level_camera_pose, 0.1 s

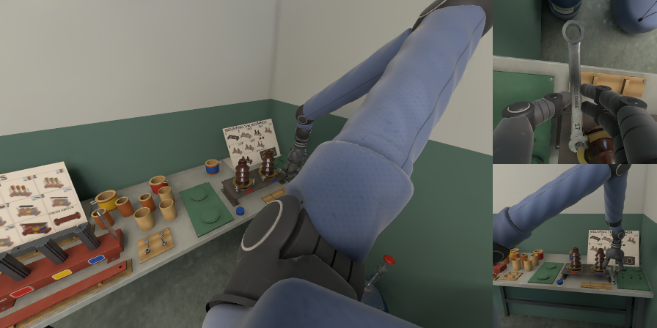R 259 554 753, -9 99 -6, -81 -10 -58, 11, tips 0 -16 175, 15 17 177, -15 20 177. Base. Head -68 32. Camera 643, 0 53 85, 100 0 0
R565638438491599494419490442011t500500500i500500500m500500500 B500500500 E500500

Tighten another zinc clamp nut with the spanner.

R564638438491599494416489447000t500525487i500479491m500482493 E501500
